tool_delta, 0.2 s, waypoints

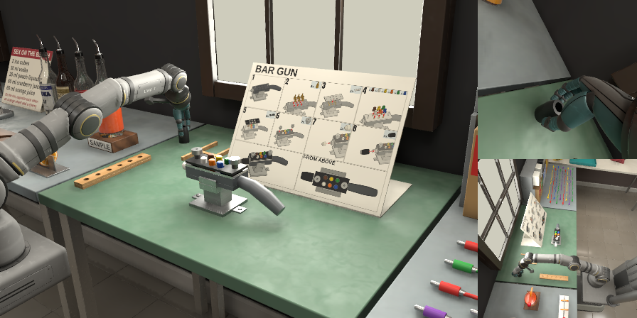R -193 468 1421, 0 100 0, 14 0 99, 31, tips 13 15 105, 20 59 106, 5 59 105. Base. Camera 1284, -2 37 93, 100 5 0

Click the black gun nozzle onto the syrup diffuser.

R500500499500500500482t500505500i500494500m500495500 B500500500
